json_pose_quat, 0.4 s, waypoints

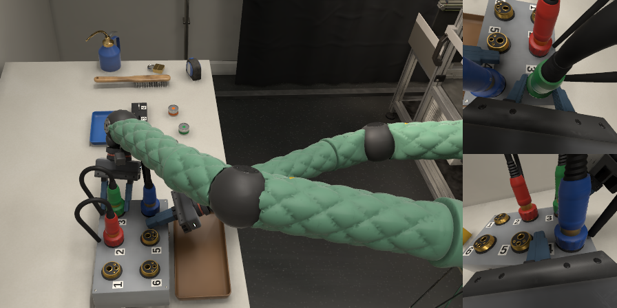R 738 649 93, 42 84 -33, 90 -45 0, 0. L 835 692 103, -46 47 -75, 72 70 0, 48. Camera 46 1106 1183, 49 -51 -71, -67 -74 8
{"right": {"position": [0.738, 0.649, 0.093], "rotation": [0.303, -0.693, -0.431, -0.493], "gripper": 0.000}, "left": {"position": [0.835, 0.692, 0.103], "rotation": [0.323, -0.364, -0.863, -0.135], "gripper": 0.048}}

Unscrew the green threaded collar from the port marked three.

{"right": {"position": [0.738, 0.649, 0.090], "rotation": [0.301, -0.696, -0.431, -0.489]}, "left": {"position": [0.835, 0.693, 0.103], "rotation": [0.343, -0.192, -0.917, -0.072], "gripper": 0.039}}
